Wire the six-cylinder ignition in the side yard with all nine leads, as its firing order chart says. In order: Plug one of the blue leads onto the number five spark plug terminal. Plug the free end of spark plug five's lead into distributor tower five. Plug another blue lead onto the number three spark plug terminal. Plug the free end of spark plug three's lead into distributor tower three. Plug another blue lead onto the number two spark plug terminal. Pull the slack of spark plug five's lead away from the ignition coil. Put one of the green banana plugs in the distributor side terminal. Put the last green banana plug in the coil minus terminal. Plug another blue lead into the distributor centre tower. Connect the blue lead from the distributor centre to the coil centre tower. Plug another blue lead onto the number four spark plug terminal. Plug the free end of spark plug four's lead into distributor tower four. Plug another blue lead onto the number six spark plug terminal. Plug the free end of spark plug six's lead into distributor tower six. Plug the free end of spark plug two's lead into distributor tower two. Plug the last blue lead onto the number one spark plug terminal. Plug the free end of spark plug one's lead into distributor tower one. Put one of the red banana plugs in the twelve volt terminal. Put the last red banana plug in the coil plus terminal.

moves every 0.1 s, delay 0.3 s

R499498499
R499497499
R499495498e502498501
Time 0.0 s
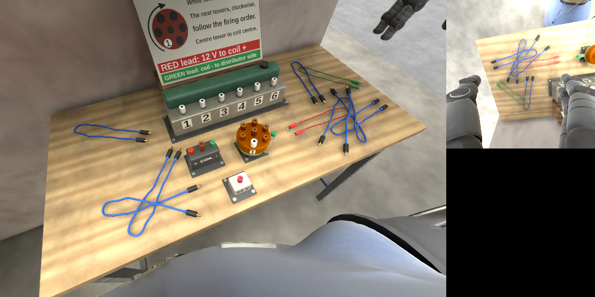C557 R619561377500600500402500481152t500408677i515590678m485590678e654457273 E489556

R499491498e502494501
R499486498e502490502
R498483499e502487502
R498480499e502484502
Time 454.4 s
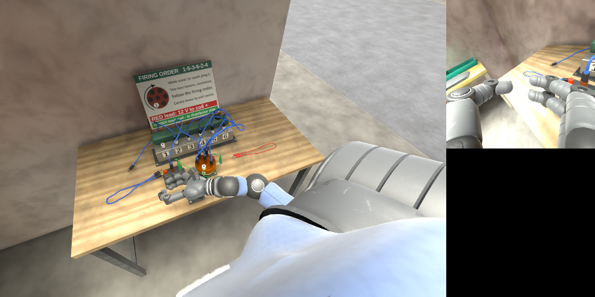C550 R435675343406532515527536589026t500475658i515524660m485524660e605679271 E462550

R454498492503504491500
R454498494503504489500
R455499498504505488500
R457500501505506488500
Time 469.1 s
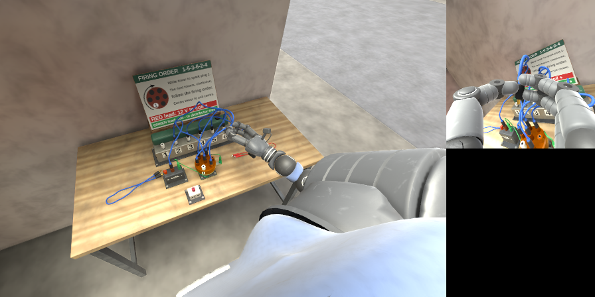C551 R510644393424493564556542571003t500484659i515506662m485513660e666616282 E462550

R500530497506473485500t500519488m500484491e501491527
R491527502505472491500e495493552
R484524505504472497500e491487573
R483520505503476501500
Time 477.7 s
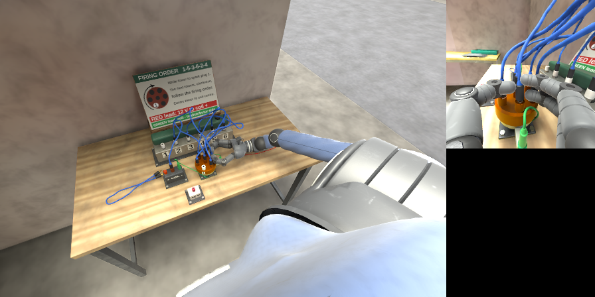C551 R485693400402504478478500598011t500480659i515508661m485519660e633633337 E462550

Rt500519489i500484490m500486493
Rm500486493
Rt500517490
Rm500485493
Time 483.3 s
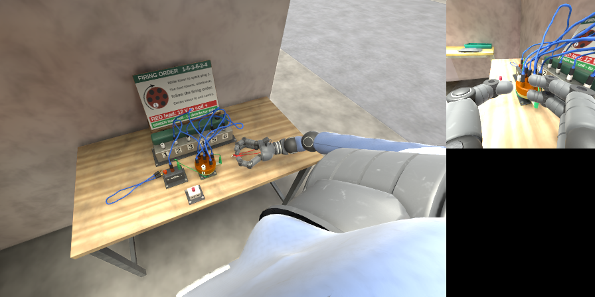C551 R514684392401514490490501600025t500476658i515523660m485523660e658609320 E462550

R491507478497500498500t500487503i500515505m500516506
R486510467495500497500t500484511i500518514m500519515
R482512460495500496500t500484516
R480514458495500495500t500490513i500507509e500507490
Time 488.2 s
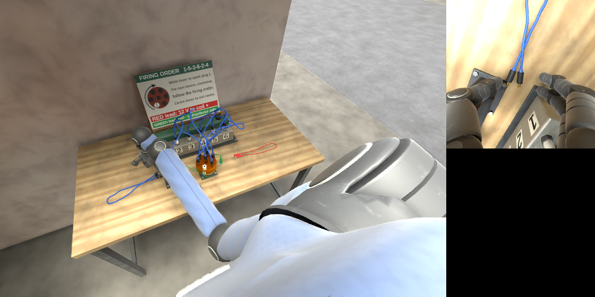C551 R414713393492599508428489569070t500453675i515546677m485545677e502685295 E462550

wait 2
R498499501500500500500
R494499505500501500500
R490499509500502500500
R486500513500503500500
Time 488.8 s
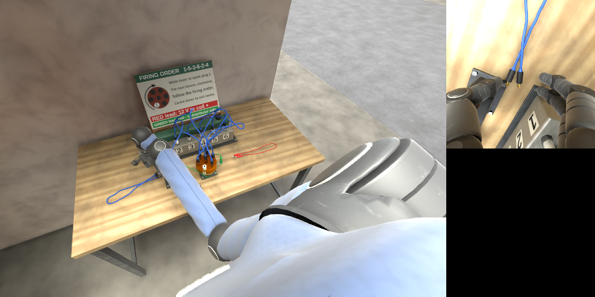C551 R414713393493599507429490569070t500453675i515546677m485545677e502685296 E462550

R487504512
R492509507500501500500
R496511502501501501500
R499510499
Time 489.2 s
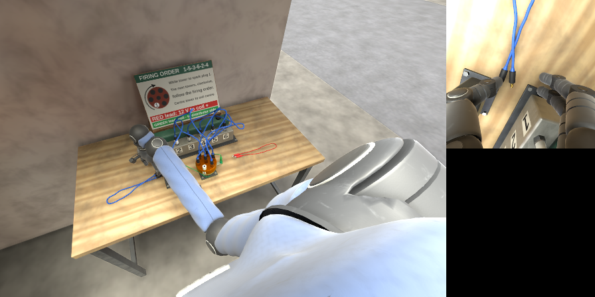C551 R409713399493600507431490572070t500453675i515546677m485545677e499683302 E462550

R500508498
R500507499
R498507501
R495506505t500496501
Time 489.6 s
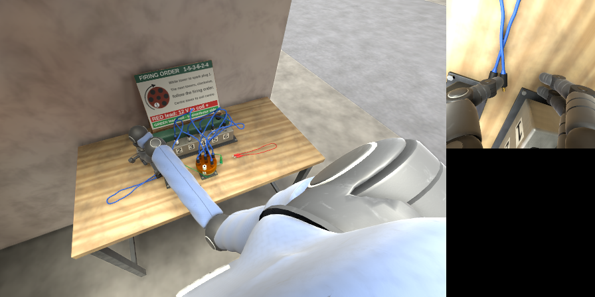C551 R407718400493599508432490572068t500455675i515546677m485545677e499683303 E462550

R492506509
R490506512501500501500t500499502
R489507513
R489508513t500505502
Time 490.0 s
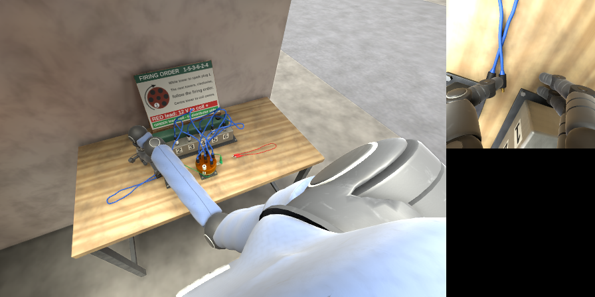C550 R406718402494600507432491572072t500451674i515546677m485545677e496681307 E462550

R490509512t500508501
R491509511t500514501
R493504509t500520501
R497498504t500524500
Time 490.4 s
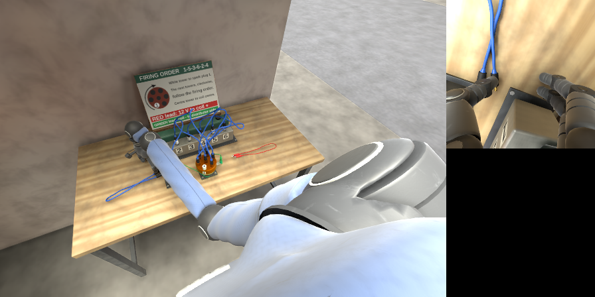C550 R401718408496600504432495573085t500438675i515546677m485545677e491677313 E462550

R501496500t500513499
R502491498t500500499
Rt500494500
hold
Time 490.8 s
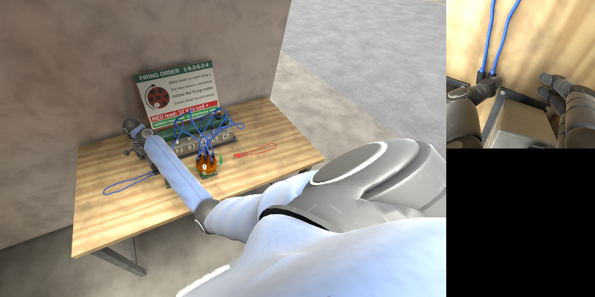C551 R399717409494600506432492573064t500459676i515546677m485545677e492676313 E462550

Rt500496500
hold
R499498499
R499492498
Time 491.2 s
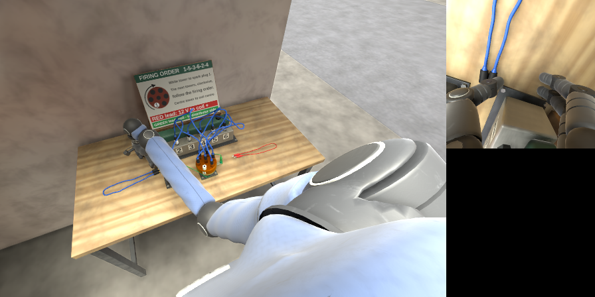C551 R399716410493599507432490572069t500454675i515546677m485545677e492677313 E462550

R498488495
R494490488
R491496483
R491504485
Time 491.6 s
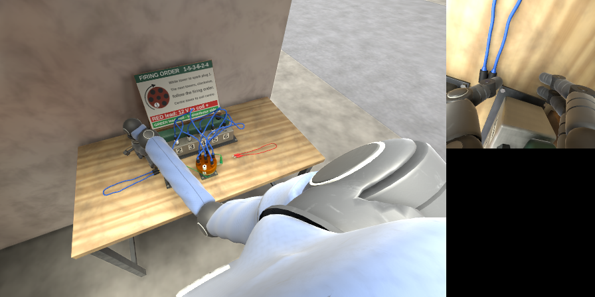C551 R399714409493599508432489572070t500453675i515546677m485545677e492677312 E462550

R494512490
R498514495
R499511497
R500508498
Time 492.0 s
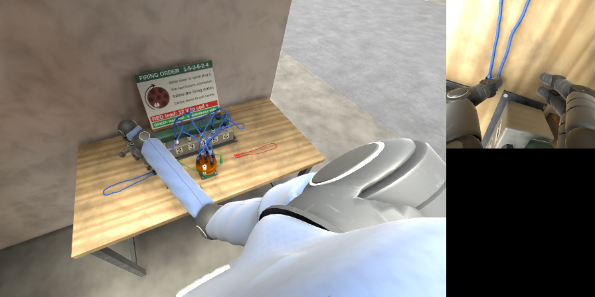C551 R396715404493599508432490572070t500453675i515546677m485545677e492678310 E462550

R501505498
R504503495
R508502491
R512502489t500497501
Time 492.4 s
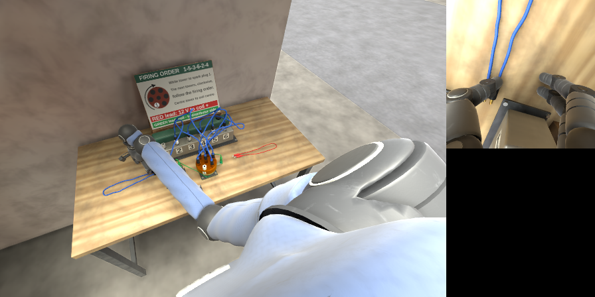C551 R395719403493599507432490572069t500454675i515546677m485545677e493678310 E462550

R514501490t500495501
R514501492t500494502
R512500494t500493502
R507493497t500492502
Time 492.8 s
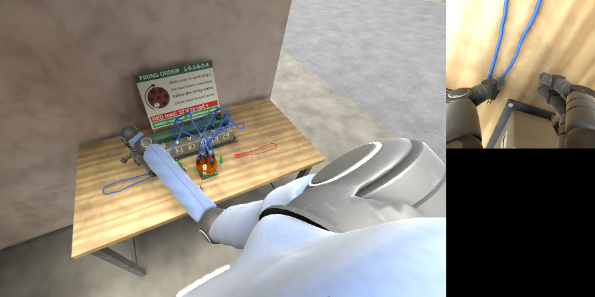C551 R399719400493599507432490572066t500457674i515546677m485545677e496681306 E462550

R503488499t500493501
R500490499t500496500
Rt500501499
Rt500503499
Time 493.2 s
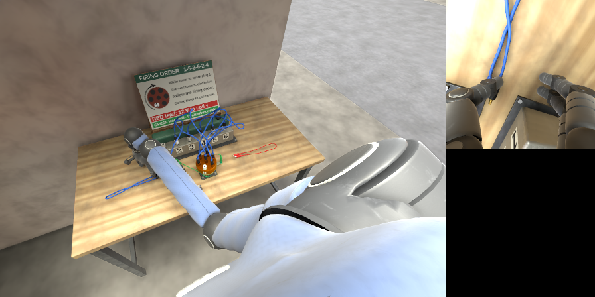C551 R403718398493599507432490572072t500451676i515546677m485545677e497682304 E462550

Rt500504499
hold
Rt500502499i500499499m500500499
R500499501499501499500t500507492i500491486m500491486
R500499504498503498500t500511486i500488483m500489483
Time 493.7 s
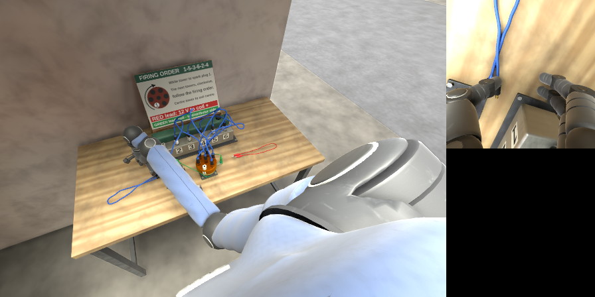C551 R403716398493599507432490572070t500453675i515546677m485545677e497682304 E462550

R500500507497504498500t500512485i500489486m500489486
R501502510497505497500t500509490i500490494m500490494
R501505510497505496500i500490498m500490498
R500508508497504497500i500494499m500494499
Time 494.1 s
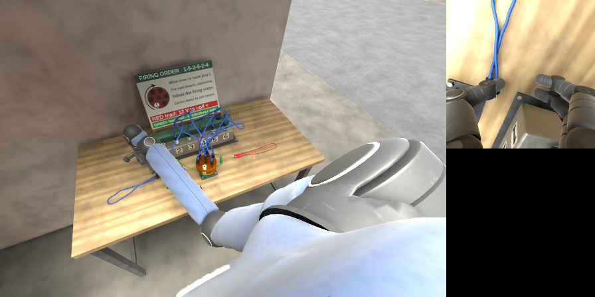C551 R403717401495600505434493575048t500463663i515534662m485534662e495680306 E462550

R500510504498503498500t500502500i500495500m500495500
R501511500t500505500m500497500
R501510499t500503500i500501500m500500499
R500507499t500507498i500497498m500497498
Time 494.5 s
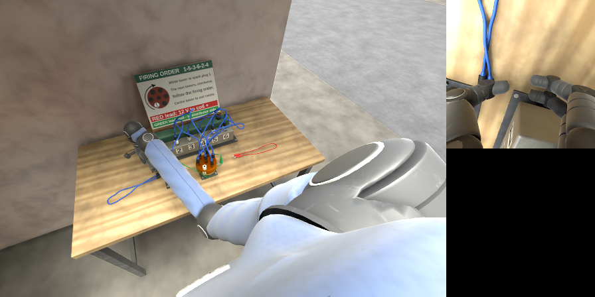C551 R403722404500600500439500579034t500469659i515525660m485525660e493678311 E462550

R500505499t500503500i500499500m500499500
R500504499t500503499i500496499m500496499
R500503499t500506497i500493498m500493498
R500502499t500500501i500501501m500501501
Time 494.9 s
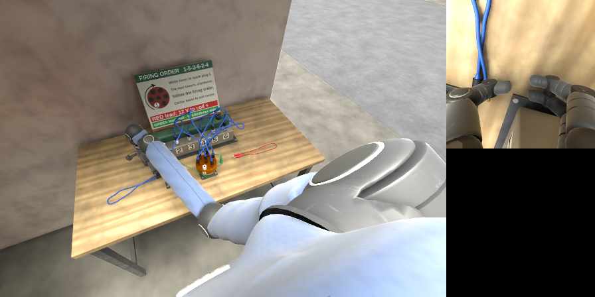C551 R403725404500600500439500579026t500475658i515523659m485523659e493678311 E462550

hold
hold
R500501498i500504501m500504501
R499503498i500503501m500503501
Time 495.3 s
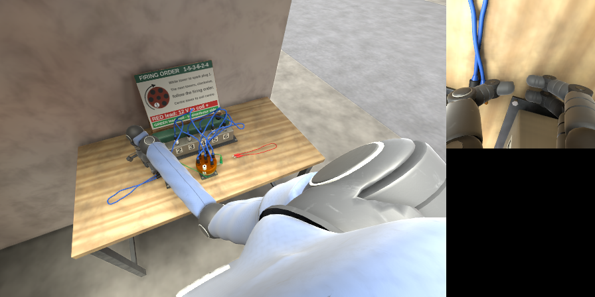C551 R403726405500600500439500579023t500476658i515521659m485521659e494678311 E462550

R499504498i500503501
Rt500498501i500503502m500503502
Ri500504502
Rm500504502
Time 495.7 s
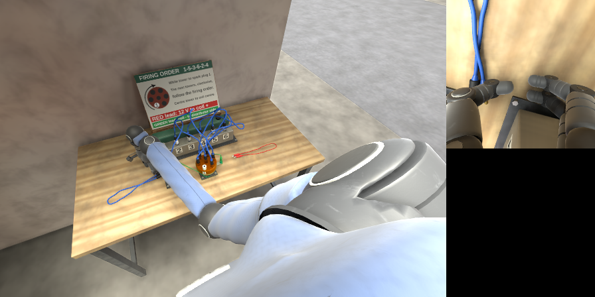C551 R403726405500600500439500579024t500476658i515522659m485522659e493678312 E462550

R500503498t500503501i500498502m500498502
R500502498t500505501i500497501m500497501
R500501498i500496501m500496501
Rt500504500i500495500m500495500
Rt500503500i500496500
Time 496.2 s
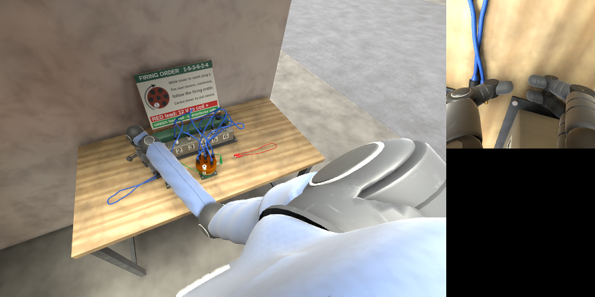C551 R403726405500600500439500579021t500477658i515521660m485521660e493678312 E462550

Ri500496500m500496500
Rt500503501i500496501m500496501
R500502498i500496501m500496501
R500503498t500503501i500496501m500496501
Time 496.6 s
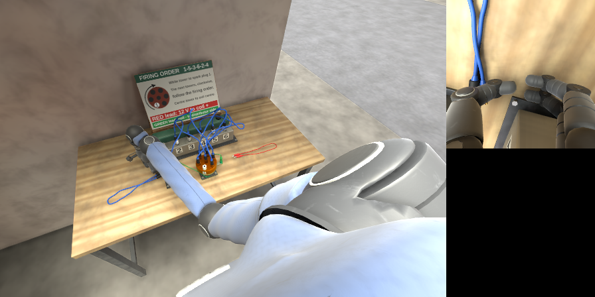C551 R403726405500600500439500579013t500482658i515517659m485517659e494678312 E462550

Rt500504500i500496500m500496500
Ri500495500m500496500
Rt500504500m500496500
Rt500503501i500496501m500496501
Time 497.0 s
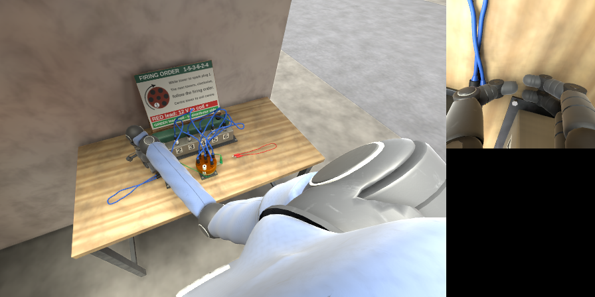C551 R403726405500600500439500579005t500485658i515512660m485512660e493678312 E462550

R501502498t500503501
R501501498t500503501m500498501
R501497498t500501500i500499500m500499500
R501493498t500504497i500496498m500496498
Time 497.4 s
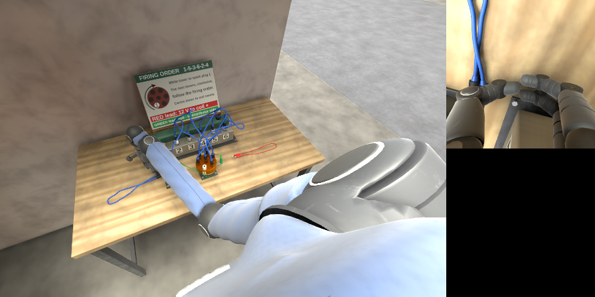C551 R403726405500600500439500579000t500489658i515508659m485508659e493678312 E462550

R500488499t500507495i500493496m500493496
R500485499t500508495i500493496m500493496
R500485498i500494497
R500488498m500495498
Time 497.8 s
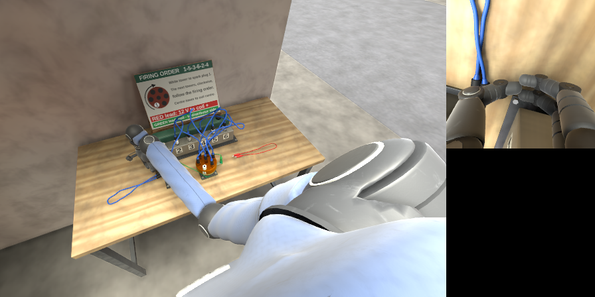C551 R403724404500600500439500579000t500492657i515505659m485505659e493678311 E462550

R499493499t500506497
hold
Rt500502499i500498499m500498499
Rt500499501i500501501m500501501
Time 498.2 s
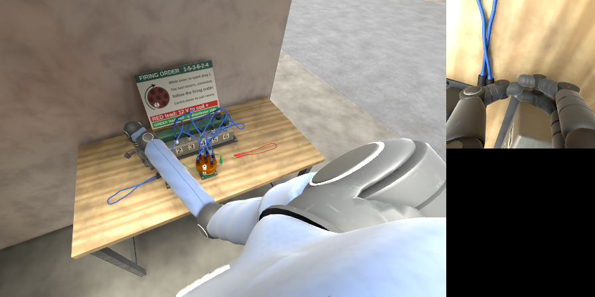C551 R403719404500600500439500579000t500493656i515504658m485504658e492677311 E462550

Rt500498501i500502501m500502501
hold
Rt500500501i500500501m500500501
R500498498t500501500i500499500m500499500
hold
Rt500500499i500500499m500500499
Rt500500499
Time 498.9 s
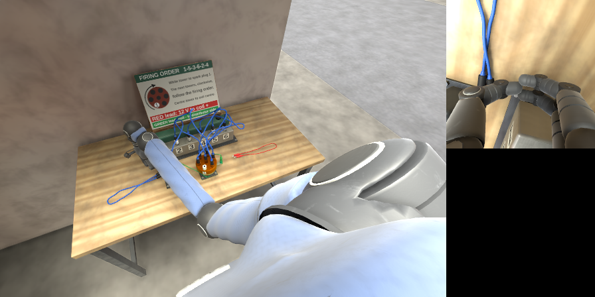C551 R403719404500600500439500579000t500492658i515505660m485505660e492677311 E462550

Rt500501500
Rt500501500
R496497495t500498502i500502502m500503502
R489493488501500500500t500485511i500514508m500514508
R479488479502501500500t500468517i500533516m500533516
R471485471502501500500t500464515i500533513m500532513
R466483466503500501500i500526509m500526509
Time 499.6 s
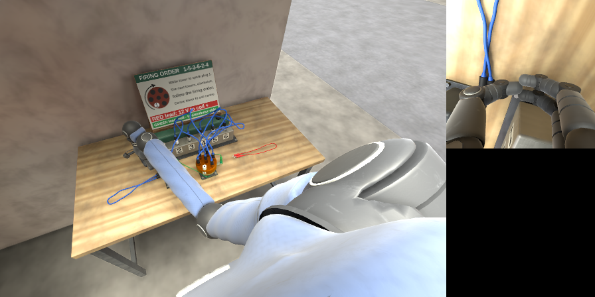C551 R401718402500600501439499579000t500489660i515509661m485509662e492677311 E462550

R465484465503500501500i500514503m500514503
R465488465503500502500t500496500i500507502
R464492464504500504500
R465497464505500505500
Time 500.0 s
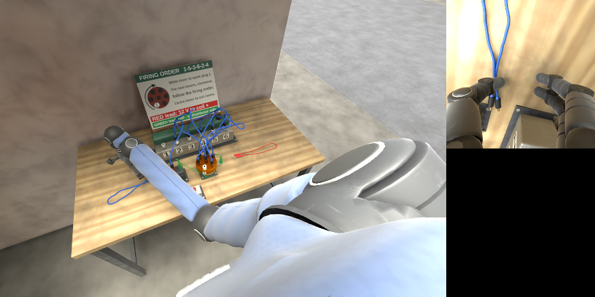C551 R387712389500600505440496580065t500454676i515542676m485542676e488677308 E462550

R465501464505499506500
R469503469505499506500
R475504475504499506500
R484503484502500504500
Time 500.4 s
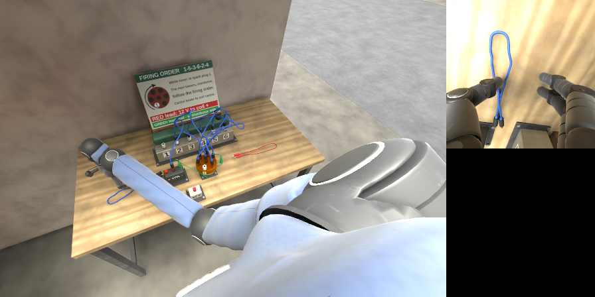C551 R371711374493599512440486579069t500453675i515545677m485545676e487677306 E462550

R494501493501500502500
hold
hold
hold
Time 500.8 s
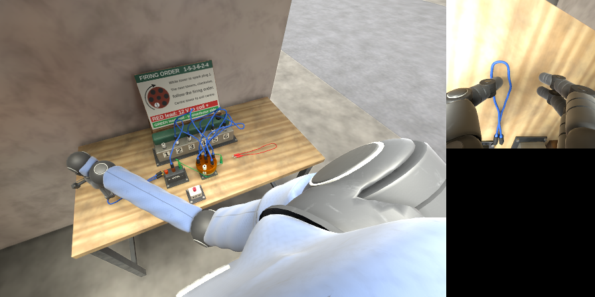C551 R363712367488598517441479578069t500453675i515545677m485545676e488678305 E462550

R500503498
R500507498
R500511499
R500513499
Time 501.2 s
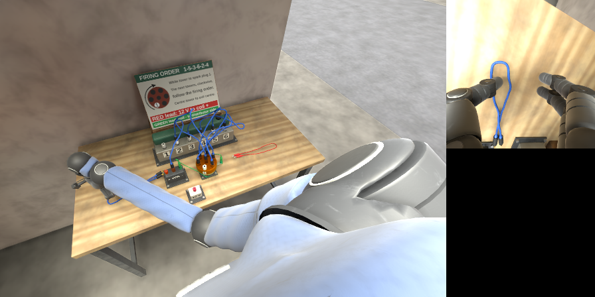C551 R363713367487598517441479578069t500453675i515545677m485545676e488678305 E462550

R500511499
R499508498
R497504496
R494500494
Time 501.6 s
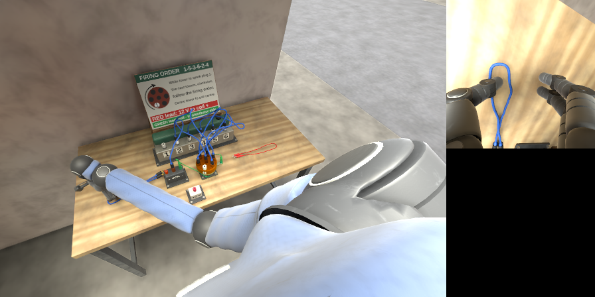C551 R363718367488598517441479578069t500453675i515545677m485545676e489678304 E462550

R489500490
R486500488t500499501
R485500487t500498501
R485500487
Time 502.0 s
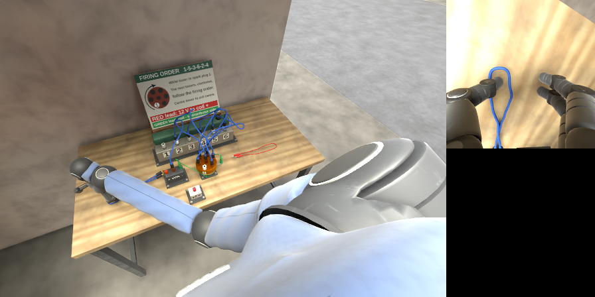C551 R360719365488598517440479578069t500454675i515545677m485545676e487678304 E462550

R485500487
R485500487t500497501
R484500486
R484500486
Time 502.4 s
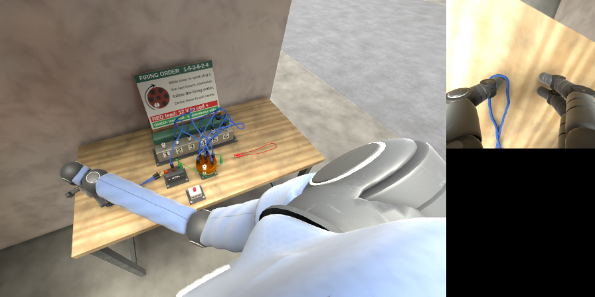C551 R353719359488598516440480578069t500454675i515545677m485545676e483676304 E462550

R485500487
R486500487
R488500489
R491500492t500498500
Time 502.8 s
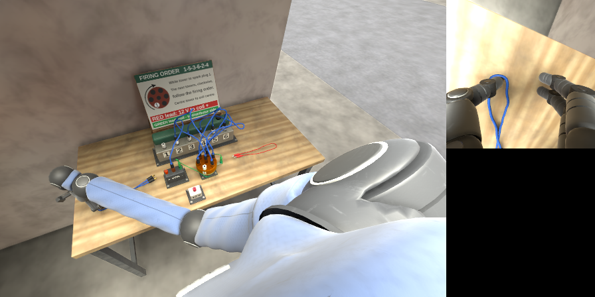C551 R347719354488598516440480578070t500453676i515545677m485545676e478673304 E462550

R495495495
R499490497
R500490499t500501500
R500495499
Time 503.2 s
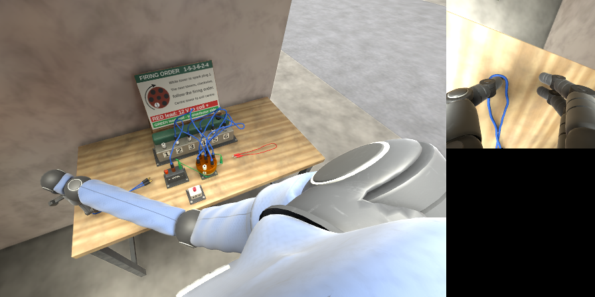C551 R344718352488598517440480578071t500451676i515545677m485545676e476672303 E462550

hold
hold
R502489500
R506479502
R516477508499500500500
